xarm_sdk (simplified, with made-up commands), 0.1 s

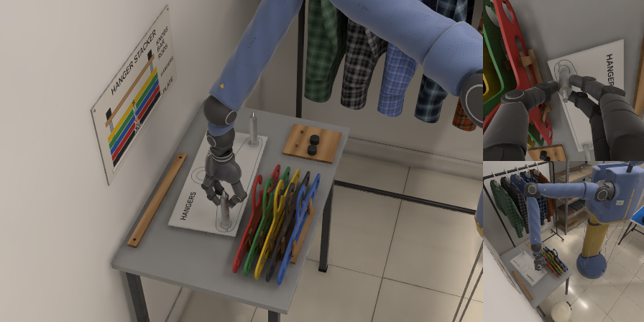R 333 -858 899, -1 -1 -100, 27 -96 1, 12, tips 0 -19 176, 15 19 177, -15 11 177. Base. Camera 1211 302 2504, -45 -55 -71, -75 66 -3
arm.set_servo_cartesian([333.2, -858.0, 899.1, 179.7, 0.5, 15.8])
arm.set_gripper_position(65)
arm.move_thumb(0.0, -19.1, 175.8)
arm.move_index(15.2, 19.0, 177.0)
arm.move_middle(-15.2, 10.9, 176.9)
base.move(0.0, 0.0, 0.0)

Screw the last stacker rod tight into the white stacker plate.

arm.set_servo_cartesian([337.4, -857.1, 897.6, 180.2, 0.1, 20.4])
arm.set_gripper_position(78)
arm.move_thumb(0.0, -21.3, 175.9)
arm.move_index(15.2, 20.4, 177.1)
arm.move_middle(-15.2, 12.9, 176.9)
base.move(-0.1, 0.0, 0.0)
